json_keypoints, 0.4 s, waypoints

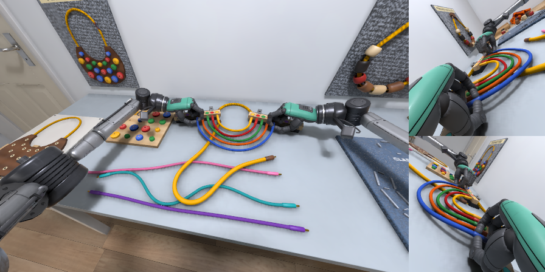R 656 -136 19, 8 56 -82, 26 78 56, 0, tips 17 38 105, 19 55 108, 7 45 62, -10 43 56, -22 42 51. L 659 131 19, 5 -57 -82, -19 80 -57, 0, tips 19 -36 106, 19 -54 108, 6 -45 62, -10 -43 56, -22 -42 50. Base. Head 10 27. Camera 216 16 379, 71 16 -69, 17 -98 -5
{"right": {"points": [645.6, -203.6, 117.3, 653.0, -144.0, 12.9, 658.2, -128.3, 24.2], "thumb": [16.7, 38.1, 105.4], "index": [18.7, 55.5, 108.2], "middle": [6.7, 45.3, 62.4], "ring": [-9.9, 43.1, 56.2], "little": [-21.7, 42.1, 51.2]}, "left": {"points": [653.1, 199.2, 117.6, 656.9, 138.6, 13.6, 660.6, 122.6, 25.0], "thumb": [18.5, -36.4, 105.7], "index": [18.8, -53.8, 108.4], "middle": [6.4, -45.2, 62.3], "ring": [-9.9, -43.0, 56.0], "little": [-21.9, -41.8, 50.5]}, "base": [0.0, 0.0, 0.000], "head": [0.178, 0.474]}

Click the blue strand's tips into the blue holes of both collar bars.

{"right": {"points": [648.4, -208.3, 119.0, 660.1, -150.0, 14.3, 665.0, -134.2, 25.6], "thumb": [21.2, 61.1, 89.8], "index": [24.3, 32.7, 90.5], "middle": [6.6, 45.3, 62.3], "ring": [-10.0, 43.3, 56.0], "little": [-21.9, 42.0, 51.5]}, "left": {"points": [657.8, 205.7, 119.1, 665.3, 145.7, 15.0, 668.8, 129.6, 26.4], "thumb": [21.2, -60.4, 89.3], "index": [24.8, -30.0, 88.8], "middle": [6.4, -44.4, 62.8], "ring": [-10.0, -43.2, 56.0], "little": [-21.6, -41.8, 50.4]}, "base": [-0.1, 0.0, 0.000], "head": [0.179, 0.475]}
